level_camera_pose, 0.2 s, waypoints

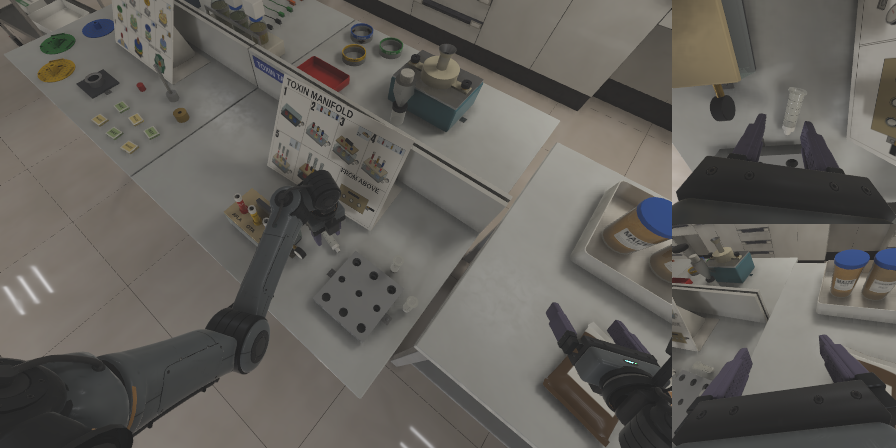R 441 557 93, 24 58 78, 95 0 -30, 94. L -26 771 362, 3 100 -6, 84 1 55, 49. Base. Head 29 63. Camera 837, 0 89 46, 100 0 0
R610639273524558578595500470094 L494693341503600494584501555049 B500500500 E500500

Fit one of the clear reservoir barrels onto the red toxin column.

R610639273524557578596500471094 L495695343503600495584500555049 E501500
